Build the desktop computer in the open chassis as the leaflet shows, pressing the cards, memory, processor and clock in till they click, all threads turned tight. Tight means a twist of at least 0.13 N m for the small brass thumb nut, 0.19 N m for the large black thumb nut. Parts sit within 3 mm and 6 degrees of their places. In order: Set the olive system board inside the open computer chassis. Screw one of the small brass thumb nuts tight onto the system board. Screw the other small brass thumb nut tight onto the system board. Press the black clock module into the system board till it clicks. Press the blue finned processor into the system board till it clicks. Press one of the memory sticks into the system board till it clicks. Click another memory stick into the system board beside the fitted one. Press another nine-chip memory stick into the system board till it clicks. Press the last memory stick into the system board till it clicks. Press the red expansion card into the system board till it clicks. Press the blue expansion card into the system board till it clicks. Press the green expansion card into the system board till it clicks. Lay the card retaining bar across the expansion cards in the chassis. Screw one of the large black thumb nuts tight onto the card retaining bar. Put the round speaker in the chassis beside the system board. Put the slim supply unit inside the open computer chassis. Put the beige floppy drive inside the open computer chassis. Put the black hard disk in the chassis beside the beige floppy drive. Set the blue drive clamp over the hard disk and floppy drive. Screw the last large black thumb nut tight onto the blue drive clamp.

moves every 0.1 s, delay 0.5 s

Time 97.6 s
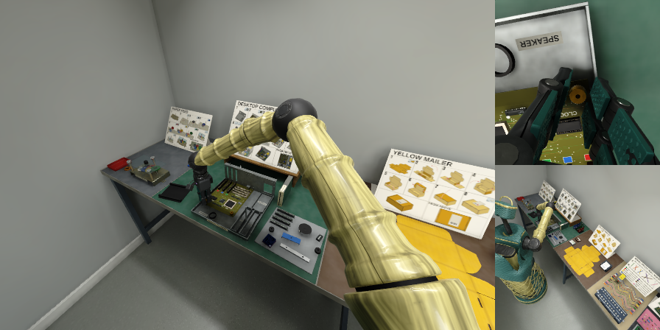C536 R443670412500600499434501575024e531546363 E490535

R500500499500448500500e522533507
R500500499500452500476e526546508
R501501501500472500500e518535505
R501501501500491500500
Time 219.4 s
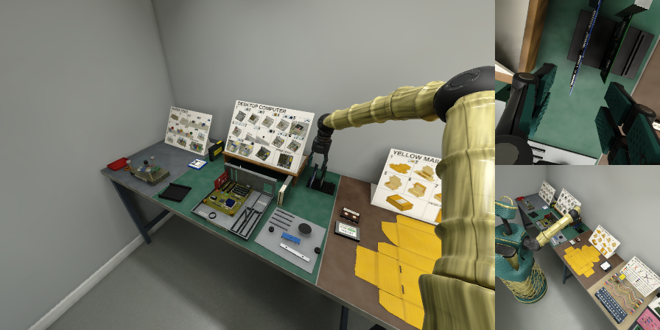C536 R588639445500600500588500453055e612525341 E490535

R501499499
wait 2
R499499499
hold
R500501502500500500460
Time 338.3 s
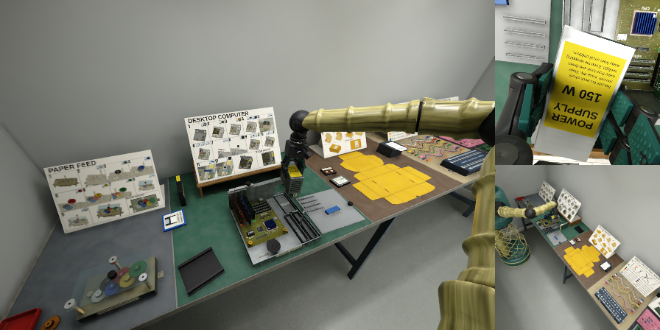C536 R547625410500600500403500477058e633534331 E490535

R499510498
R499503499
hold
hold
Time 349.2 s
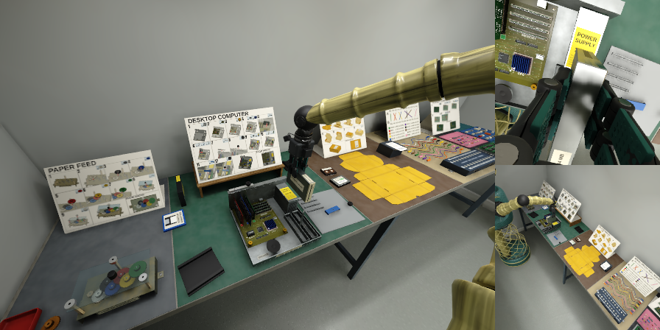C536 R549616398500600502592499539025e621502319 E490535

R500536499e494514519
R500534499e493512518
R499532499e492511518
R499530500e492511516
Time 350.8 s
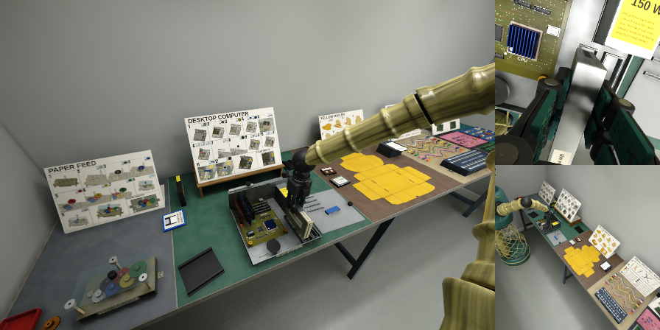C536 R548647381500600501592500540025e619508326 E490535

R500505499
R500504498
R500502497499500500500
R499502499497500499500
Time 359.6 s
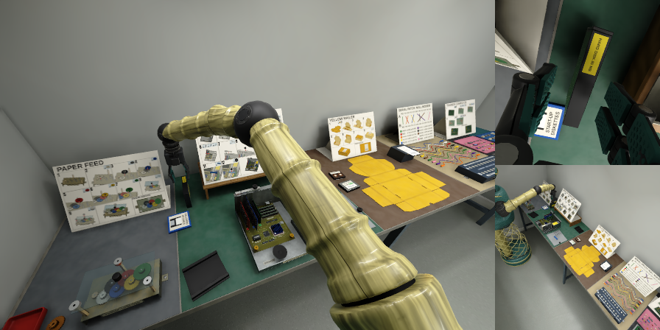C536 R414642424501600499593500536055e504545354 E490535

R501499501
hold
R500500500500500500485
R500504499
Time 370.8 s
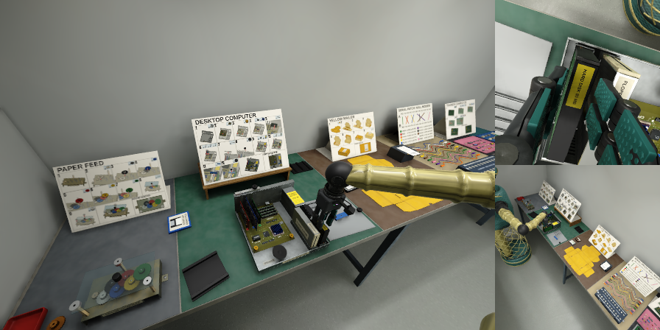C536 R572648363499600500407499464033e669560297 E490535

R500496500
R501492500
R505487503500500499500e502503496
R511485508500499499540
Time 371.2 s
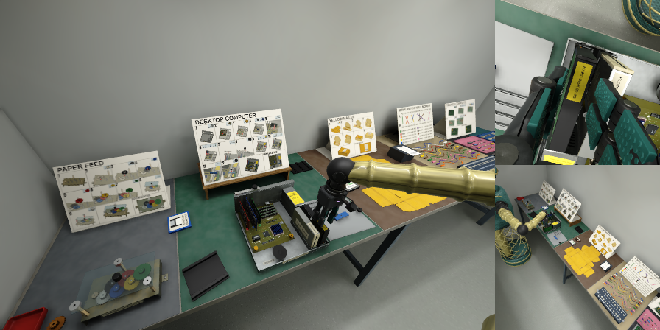C536 R572645363499600500407499464033e669560296 E490535

R520489516500499500540
R530497523500500500540
R538506528500499499540
R542512532500499499520
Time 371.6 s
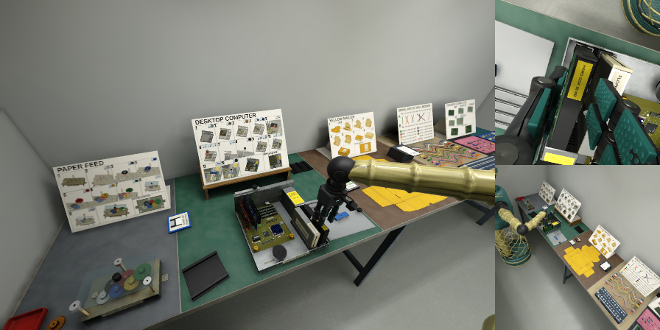C536 R573644363499600500407499464033e669560296 E490535

R541521532500499500500
R538527529
R534528525501499499500
R529524522
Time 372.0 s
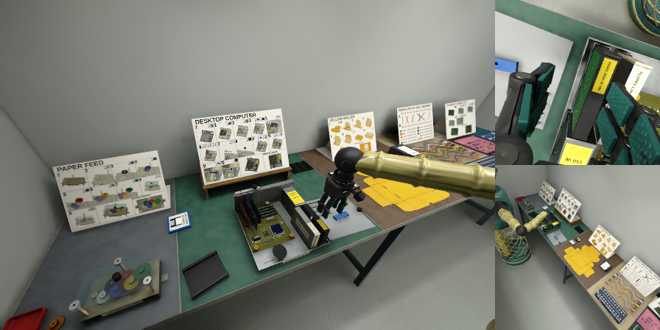C536 R581639370499600500407500463072e671562292 E490535

R522520517
R516515513e499505504
R511509509501499500500e499504503
R507505505e499501502
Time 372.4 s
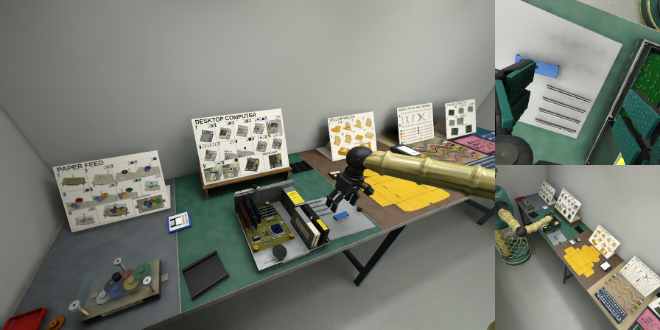C536 R599647384499600499408499462092e672564292 E490535

R502501503e499501502
hold
hold
hold
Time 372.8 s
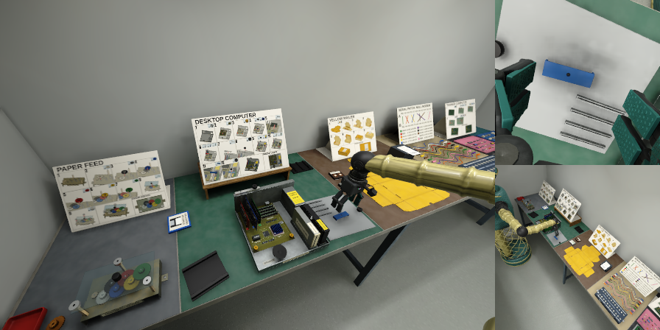C536 R609657392500600500408500461092e671565294 E490535

R500504499
R500510499
R500518499
R499524499
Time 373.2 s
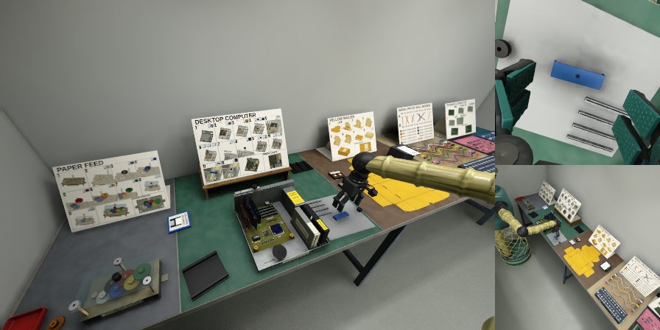C536 R611658394500600500408500460092e670566295 E490535

R499523498
R500519499
R500516499500500500500
R499514499
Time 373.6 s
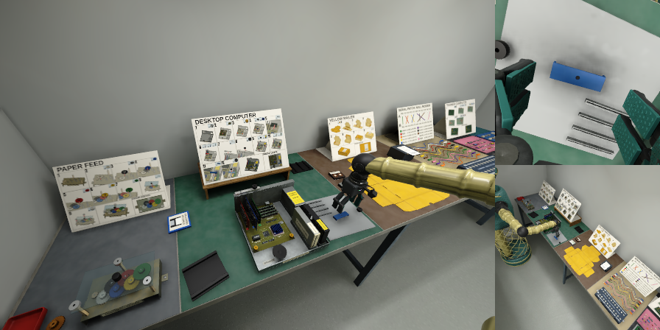C536 R611660393500600500408500460092e670566295 E490535

R499512500
R500509500
R499504499
R499500499
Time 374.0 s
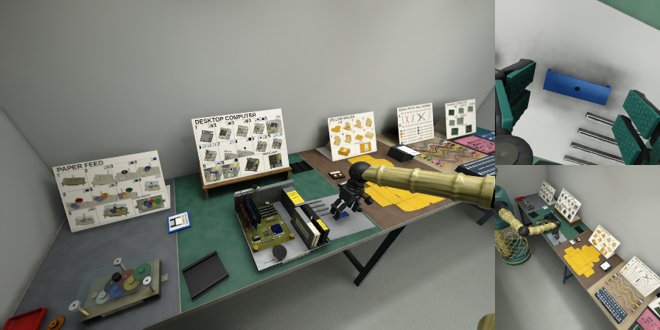C536 R611670393500600500408500460092e669566298 E490535

hold
R500499500500500500481
hold
hold
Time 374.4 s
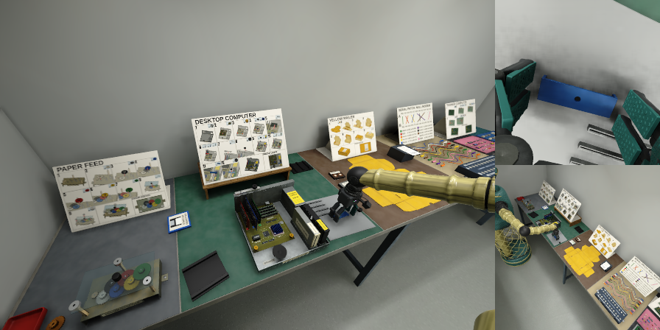C536 R612676393500600500408500460092e668566300 E490535

hold
hold
R499499500500500500495
hold
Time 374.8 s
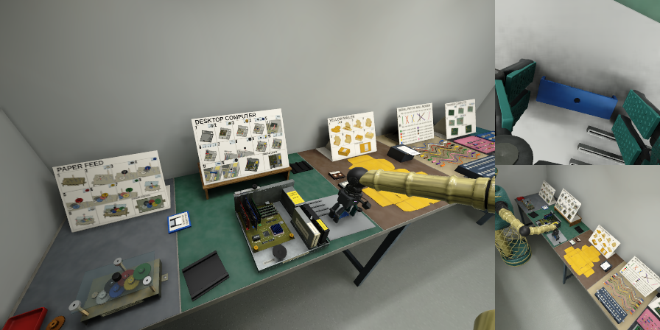C536 R612676393500600500408500460092e668567300 E490535

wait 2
R499495499
R499488499
R499478500
R498469501500501499490
R490462508500508499500e499492500
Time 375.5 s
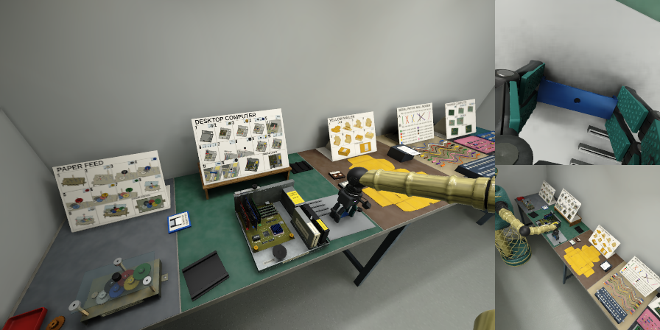C536 R612676393500600500408500460078e668567300 E490535

R480460516500517500500e491487514
R470464527499527500500e481479530
R462469534499534500500e473475540
R459473536500537500500
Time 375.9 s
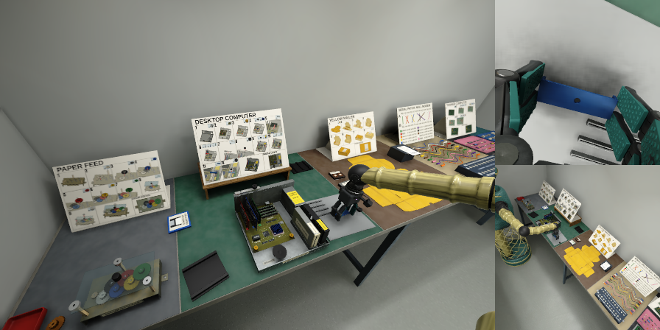C536 R611671393500600500408500460078e669566298 E490535

R459473536501537500500
R459474536501537500500
R459477537500537500500e462479538
R458484538500538500500e459483538
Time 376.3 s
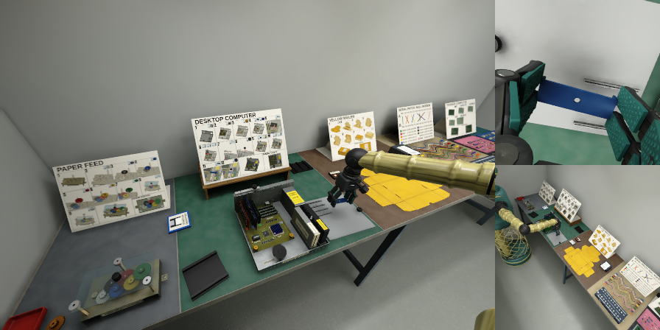C536 R604655400500600500401500484077e665560303 E490535

R458490537500538500500e457487537
R460494530501537500500e461489531
R465498519501537500500e469491523
R476499497501537500500e486489507
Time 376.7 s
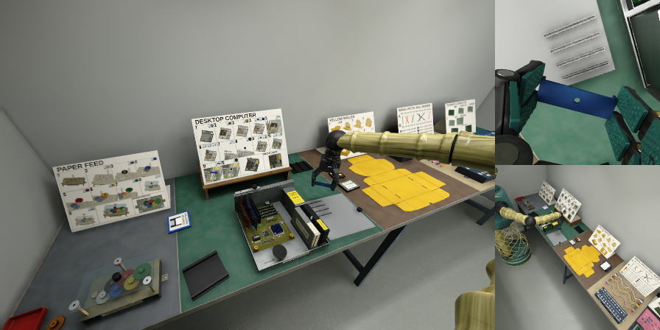C536 R586643416500600500408500539077e650549321 E490535

R487499475501537500500e504488492
R496499457500538500500e518487480
R501499446500538500500e525487473
R502500442499537500500e527488470
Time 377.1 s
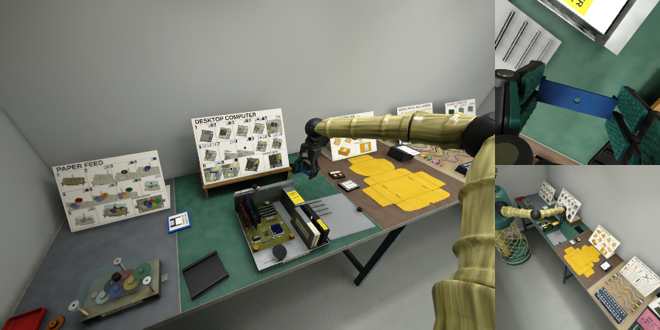C536 R568638431500600499444501583077e632542336 E490535

R502500442499537500500e525491471
R502500442499538500500e525492470
R502500442499538500500e524494470
R502500444499536501500e522496471
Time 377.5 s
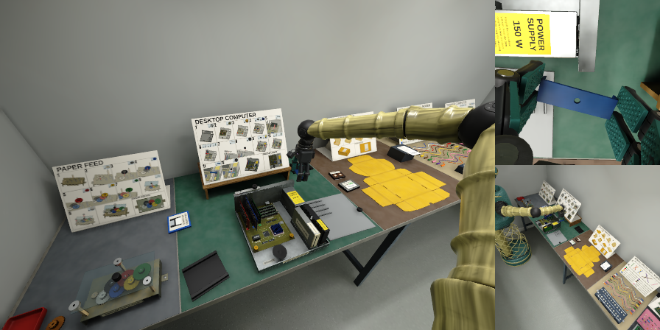C536 R561639423500600500497500600077e631537335 E490535

R501500448498533501500e520498473
R501500456498528500500e517501478
R501501465499522499500
R501501477499515500500
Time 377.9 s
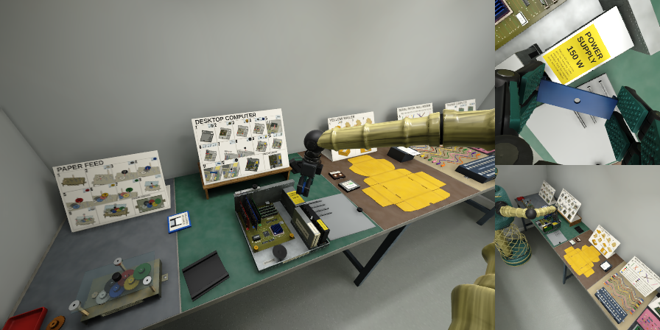C536 R562639398500600501552499586077e643533322 E490535

R500501487499509500500
R500501494
hold
hold
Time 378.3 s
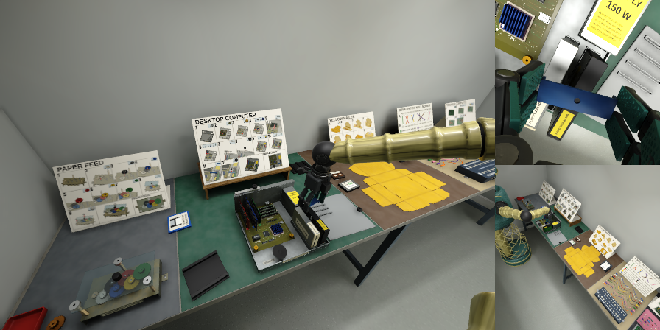C536 R563639376499600500586500550077e652532310 E490535

hold
R499503500
R499507501500501500500
R500509501
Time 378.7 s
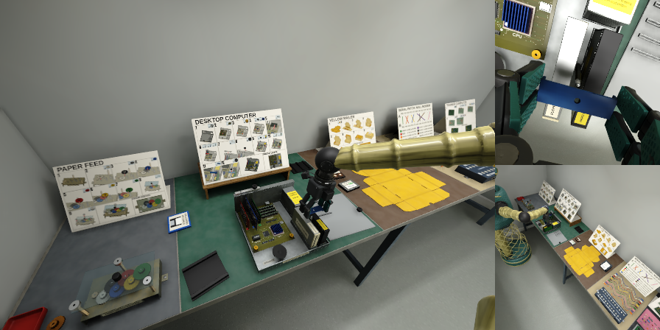C536 R564639369500600500593500536077e654532307 E490535

R500510500
R500510500
R499510500e500506504
R499510500
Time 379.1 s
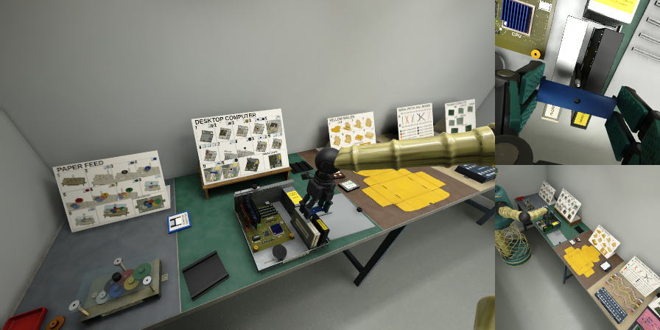C536 R564640369500600500593500536077e654532307 E490535

R499510499
R500509500
R499509500
R499509499
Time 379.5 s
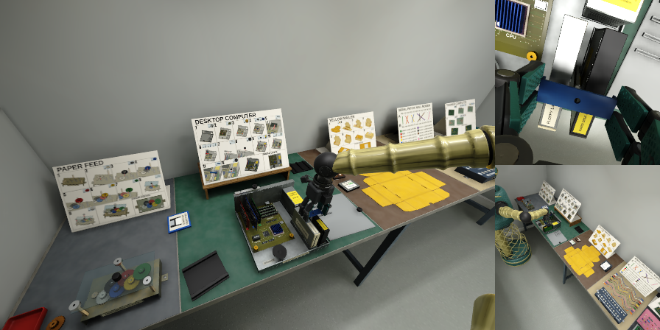C536 R564645370500600499593500536077e653533309 E490535

R499508499
R500504500
hold
hold
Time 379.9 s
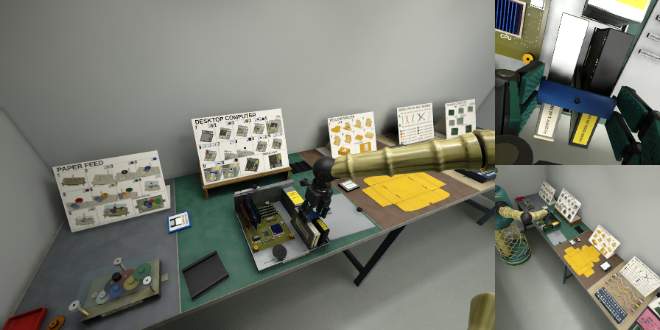C536 R564649370500600499593500536077e652534311 E490535

R500500500500500500510
R499498500
R499494500
R499487499
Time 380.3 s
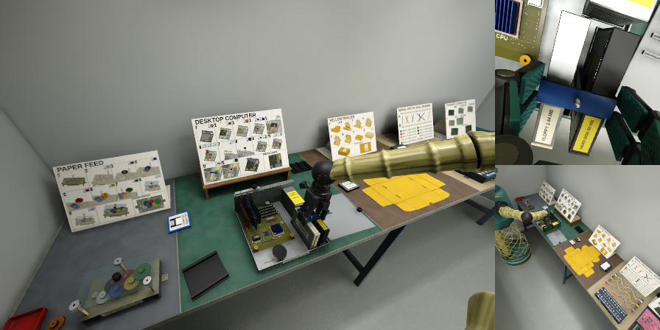C536 R564652370500600500593500536077e651535313 E490535

R499478499e506498490
R500473500
R500477500
R499484499
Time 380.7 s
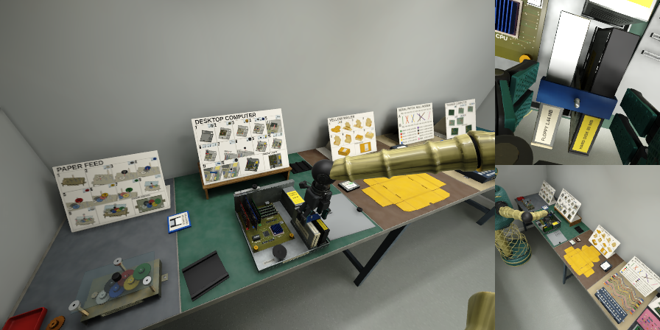C536 R564651369500600499593500536087e651534312 E490535

R499492500
hold
hold
hold
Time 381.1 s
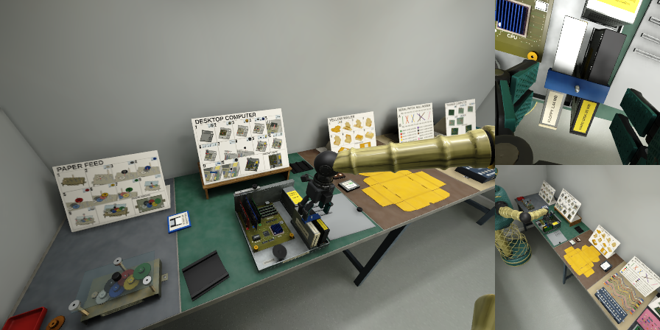C536 R564642370500600500593500536087e653533309 E490535

hold
hold
R502499501500500500468
R506499503501500500500
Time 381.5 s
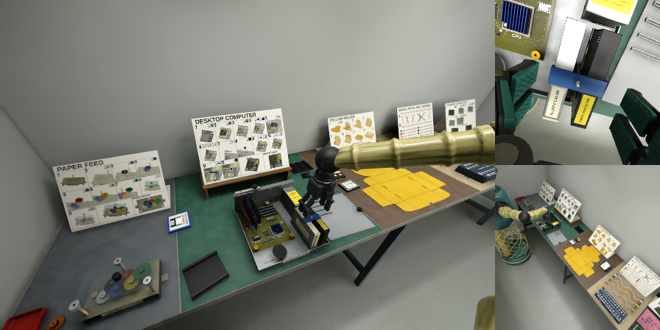C536 R564639370500600500593500536087e654531307 E490535

R513499505
R520499508e512511489
R527500511500501500500e515515486
R534500515500502500500e516516484
R542502519500502500500e516518483
R548505521e516519483
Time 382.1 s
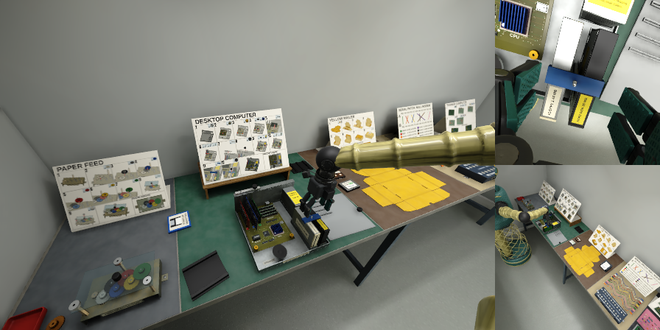C536 R565639370500600500593500536074e655532306 E490535

R553510522500502499500e514521485
R556515524500503499500e512520488
R556518525e510518490
R556518525501502499500e506515495
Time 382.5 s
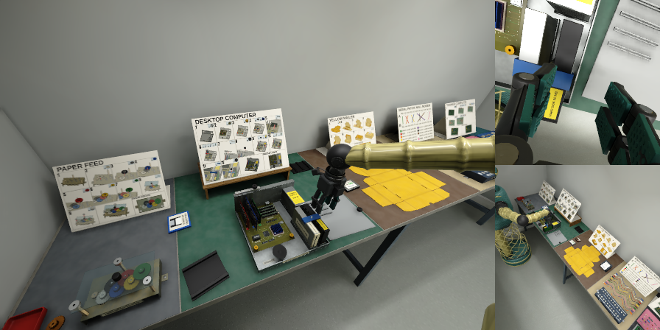C536 R577639375499600500594501534055e661538300 E490535

R553517523501502499500e503512499
R549516521500502499500e501508502
R542514519501502499500
R536511517
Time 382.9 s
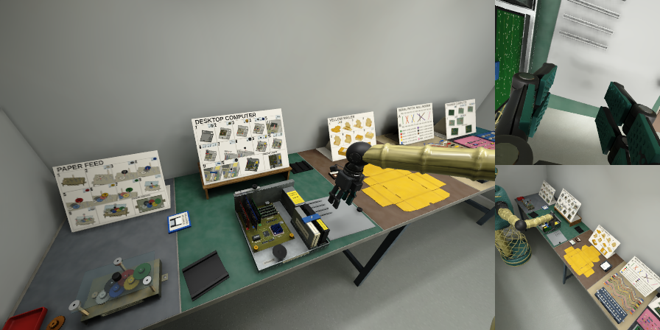C536 R599643386499600500595501531055e667547294 E490535

R528508513501501499500
R521506510
R513504506
R507501503
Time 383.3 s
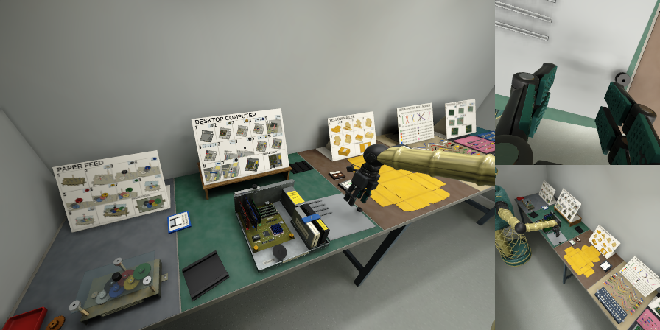C536 R622651396499600499596501529055e669553293 E490535

R502500501
hold
hold
hold
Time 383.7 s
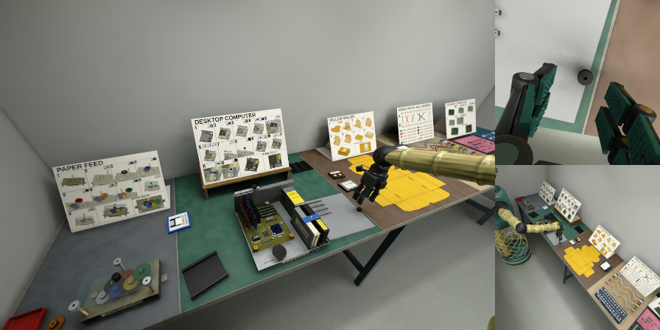C536 R636656402499600500596501527055e668553295 E490535

hold
hold
R497499499
hold
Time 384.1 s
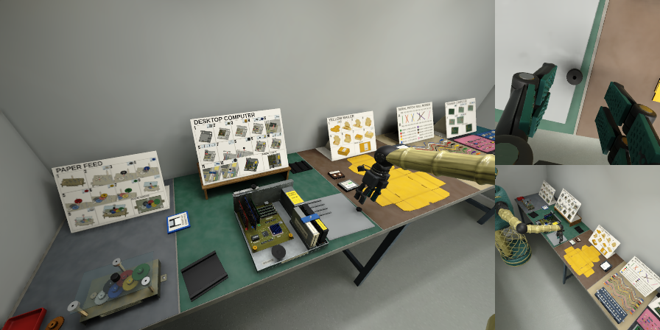C536 R637657403500600500596500527055e666553295 E490535

hold
hold
hold
R499505499500500500482
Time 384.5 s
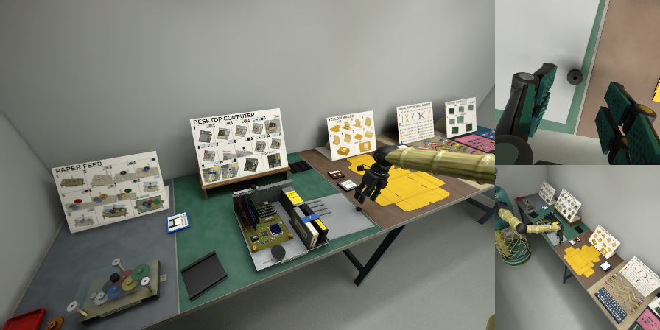C536 R636656403500600501596500527055e665553295 E490535

R500510499e500506503
R501518499499500500500e499507505
R501524499
R501525499
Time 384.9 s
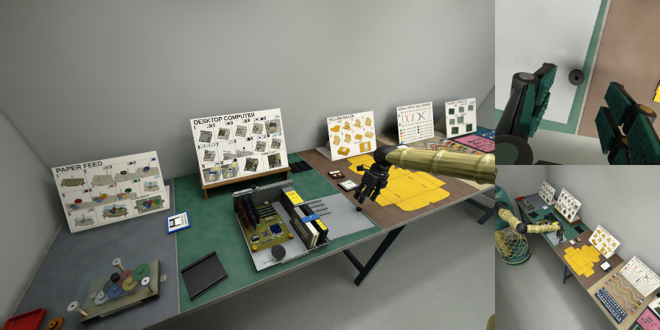C536 R636656403500600501596500527055e666553295 E490535

R500521499
R500516499
R499513499
R499511499
